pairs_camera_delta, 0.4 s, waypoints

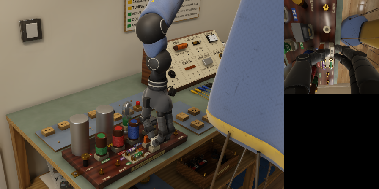R 42 139 1051, -2 91 41, 64 33 -69, 11, tips 0 -16 175, 15 17 178, -15 18 178. Base. Camera 670, 4 -89 -44

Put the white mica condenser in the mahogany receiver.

position x=-1 y=-1 z=+0 rotation rx=+0.1 ry=-0.6 rz=-0.2 grip=+8 thumb thumb_x=+0 thumb_y=-7 thumb_z=+1 index index_x=+0 index_y=+1 index_z=+0 middle middle_x=+0 middle_y=+1 middle_z=+0 | base forward=+0 left=+0 turn_left=+0.0
